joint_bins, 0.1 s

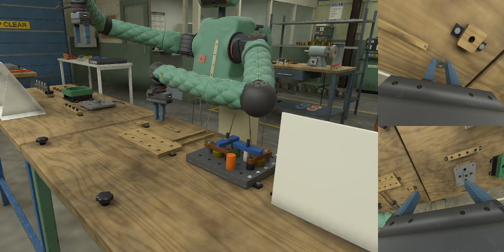R joints 106 48 -85 104 -75 104 -122, 737 -231 362, 0 0 -100, 0 -100 0, 110. L joints 71 42 -82 133 76 -96 107, 532 81 28, 0 0 -100, 31 -95 0, 23. Torso joints 665. Base. Camera 1212 1095 382, -61 -73 -31, -77 64 1

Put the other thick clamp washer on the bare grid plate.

128 128 128 128 128 128 128 255 130 136 132 130 132 127 126 0 128 128 128 128
